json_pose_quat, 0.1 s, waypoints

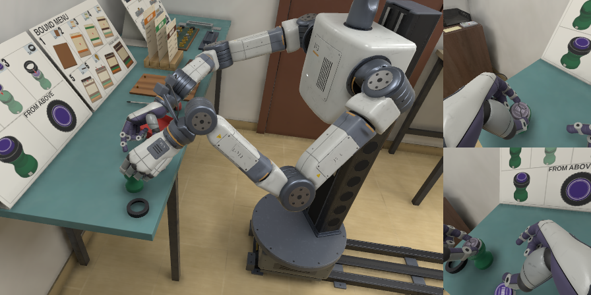R 693 115 54, 15 72 -68, 98 -20 0, 38, tips 15 11 124, 15 83 125, 6 43 74, -10 40 66, -21 39 59. L 708 212 77, 41 -43 -81, -72 -69 0, 16, tips 15 -25 124, 15 -68 125, 7 -44 71, -10 -40 63, -21 -39 57. Base. Camera 649 791 599, -21 -75 -63, -97 22 7
{"right": {"position": [0.693, 0.115, 0.054], "rotation": [0.255, -0.707, -0.581, -0.312], "gripper": 0.038, "thumb": [0.015, 0.011, 0.124], "index": [0.015, 0.083, 0.125], "middle": [0.006, 0.043, 0.074], "ring": [-0.010, 0.040, 0.066], "little": [-0.021, 0.039, 0.059]}, "left": {"position": [0.708, 0.212, 0.077], "rotation": [0.122, 0.874, -0.373, 0.285], "gripper": 0.016, "thumb": [0.015, -0.025, 0.124], "index": [0.015, -0.068, 0.125], "middle": [0.007, -0.044, 0.071], "ring": [-0.010, -0.040, 0.063], "little": [-0.021, -0.039, 0.057]}, "base": [0.000, 0.000, 0.000]}

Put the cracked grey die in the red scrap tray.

{"right": {"position": [0.692, 0.115, 0.054], "rotation": [0.256, -0.707, -0.579, -0.315], "gripper": 0.037, "middle": [0.006, 0.043, 0.075], "little": [-0.022, 0.039, 0.059]}, "left": {"position": [0.708, 0.212, 0.091], "rotation": [0.123, 0.874, -0.373, 0.285], "gripper": 0.001, "thumb": [0.016, -0.041, 0.120], "index": [0.017, -0.051, 0.121], "middle": [0.007, -0.044, 0.067], "ring": [-0.010, -0.040, 0.059], "little": [-0.020, -0.040, 0.055]}, "base": [0.000, 0.000, 0.001]}
